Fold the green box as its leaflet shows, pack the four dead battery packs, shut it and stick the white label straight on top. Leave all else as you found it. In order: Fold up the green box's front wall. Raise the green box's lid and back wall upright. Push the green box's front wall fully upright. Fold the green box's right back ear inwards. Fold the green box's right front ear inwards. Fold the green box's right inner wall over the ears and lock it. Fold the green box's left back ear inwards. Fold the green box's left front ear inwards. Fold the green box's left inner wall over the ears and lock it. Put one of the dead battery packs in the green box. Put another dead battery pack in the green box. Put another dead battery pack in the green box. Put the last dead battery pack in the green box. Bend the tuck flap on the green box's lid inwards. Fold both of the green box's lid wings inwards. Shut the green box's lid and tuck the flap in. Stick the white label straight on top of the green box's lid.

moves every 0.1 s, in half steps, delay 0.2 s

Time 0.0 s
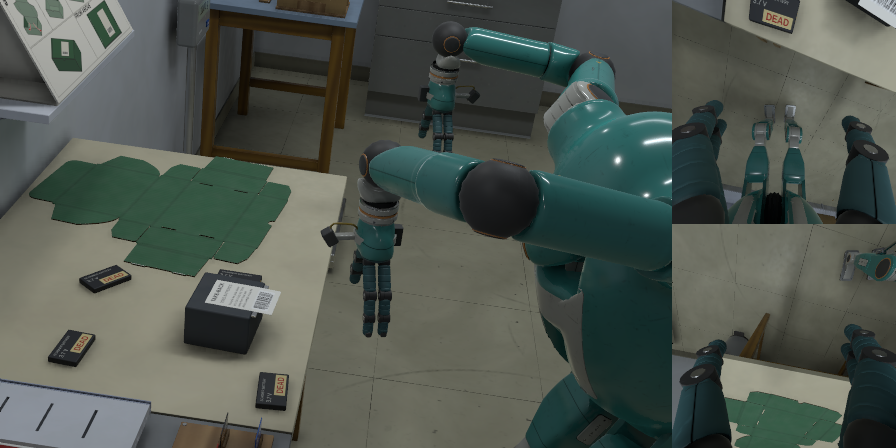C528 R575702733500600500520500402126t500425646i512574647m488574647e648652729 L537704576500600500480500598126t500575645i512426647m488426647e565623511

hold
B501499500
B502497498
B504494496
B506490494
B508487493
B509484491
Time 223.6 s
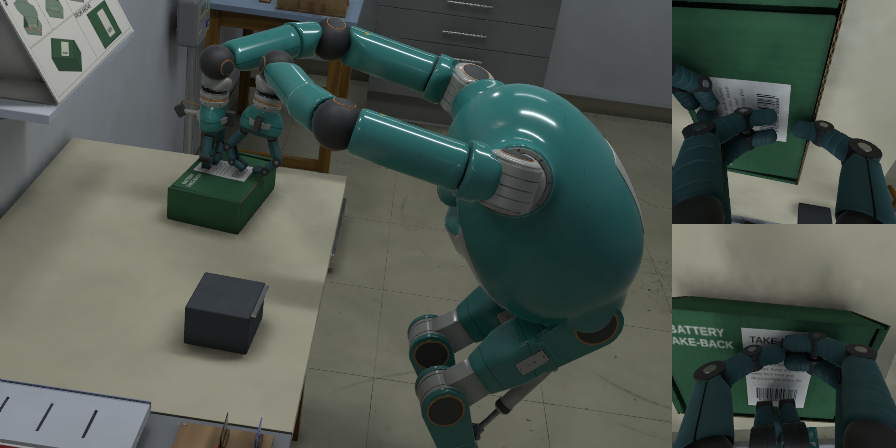C528 R457727731499600500510500599000t500492626i512508627m488507627e515664779 L479724725483598490596514476013t500516629i512485631m488486630e520667663

R499490498 L523488484
Rt500498502i500502502m500502502 L524480472t500503500i500497500m500497500
L512466443t500508501i500492500m500492500
R504500499m500502501 L494456416t500513505i500484508m500485508
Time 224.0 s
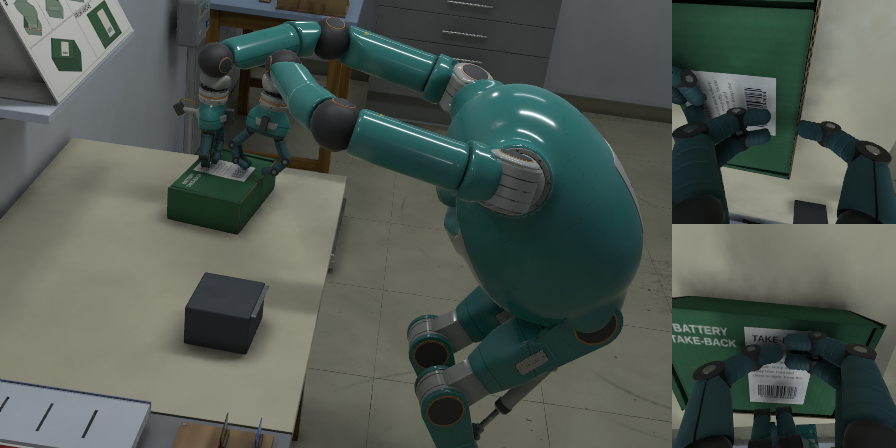C528 R457726730500600500510500599001t500491628i512509630m488508629e515663779 L483722722483598490596515476027t500523629i512478631m488478630e520665659

R522496496i500501500 L478456403t500518513i500477516m500477516
R538494491 L468462403t500520515i500480514m500480514
R528502494 L463470402
R510512497 L457474402i500495503m500495503
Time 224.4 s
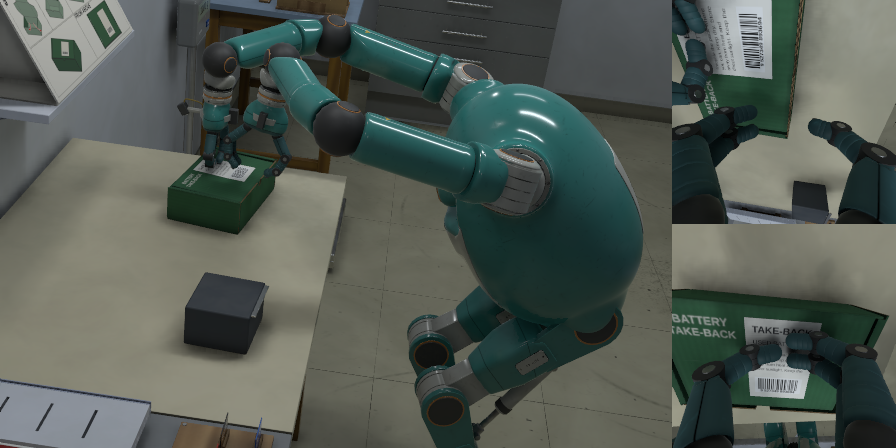C528 R462725729500600500510500599004t500489630i512510631m488510631e516662782 L480712702483598491596515476066t500540641i512457644m488457644e522660640

R500516500 L453476400i500498501m500498501
R500514500 L454476404
R500512500 L461478419t500501499
R500510500 L470484438e510490477
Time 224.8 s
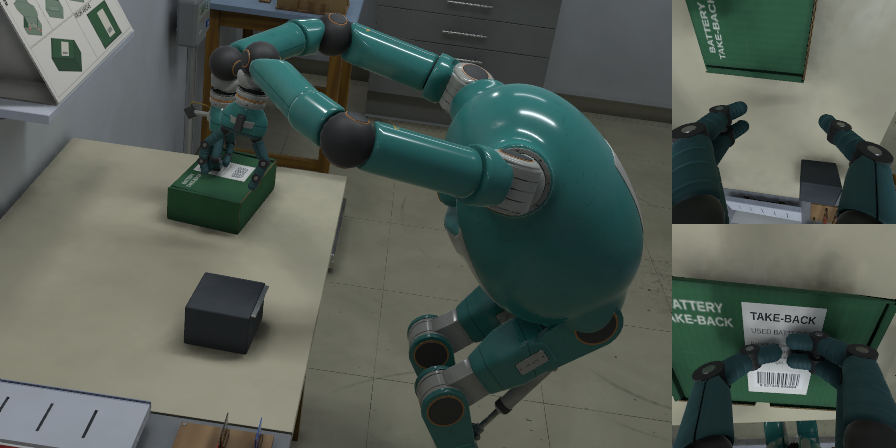C528 R463727729499600500510500599003t500489629i512510630m488510630e516662783 L471707682483598491596514476079t500548646i512452647m488452646e524660629

R501500502i500500501 L483494465
R506490501
R526488495
R546492487e510480520
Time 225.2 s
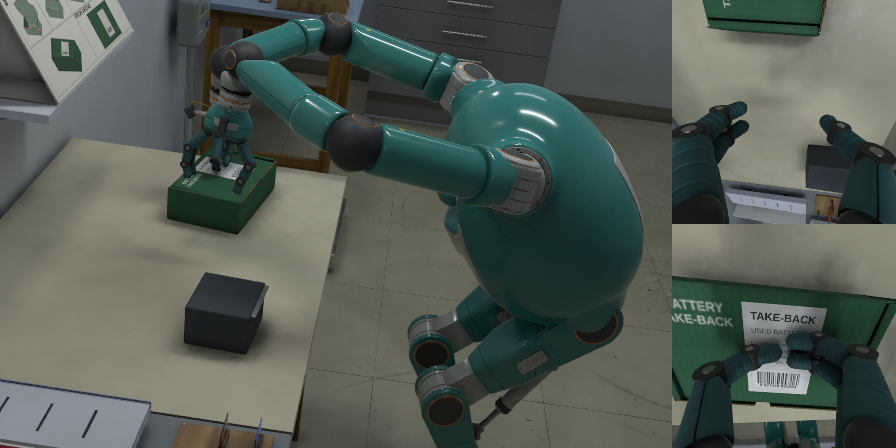C528 R463726729500600500510500599004t500489630i512510630m488510630e516662783 L466704671483598491596514476080t500549645i512452647m488452646e527658623

R535504490
R512512496
R500516500
R500514500
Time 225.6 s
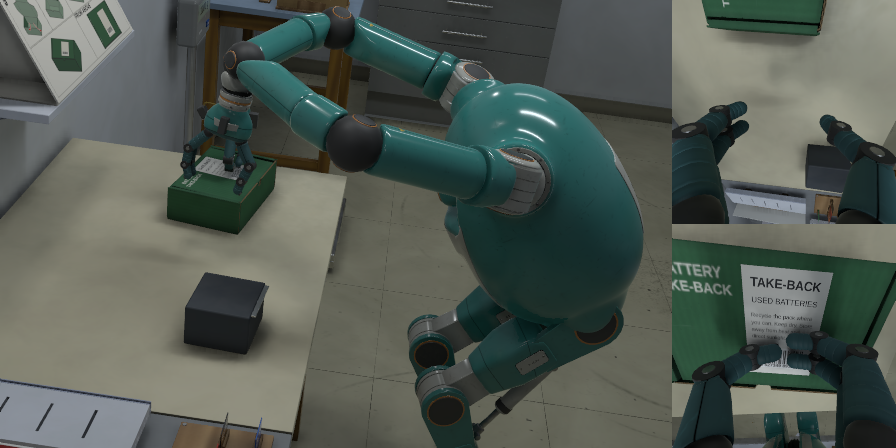C528 R470726727500600500510500599004t500489630i512510631m488510630e517659786 L466704671483598490596514476080t500549645i512452647m488452646e527658623

R500510500
hold
R500498500
R504488499
R525488493
